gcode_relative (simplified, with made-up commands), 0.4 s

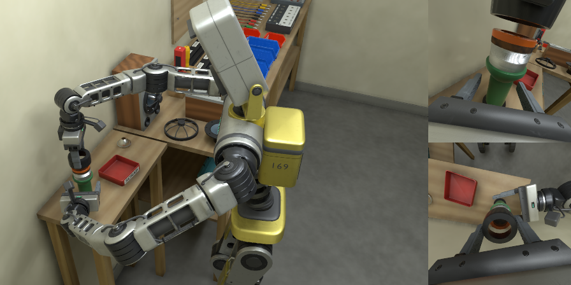R 544 17 1055, 0 0 -100, -21 98 0, 66. L 544 18 930, 23 -95 -23, -97 -24 0, 76. Base. Camera 34 1005 1960, 7 -78 -62, -99 -13 4

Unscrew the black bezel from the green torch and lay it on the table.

T1 G91 G1 X-24.6 Y-60.4 Z14.5 A0.2 B0.1 C-4.3 S56.5
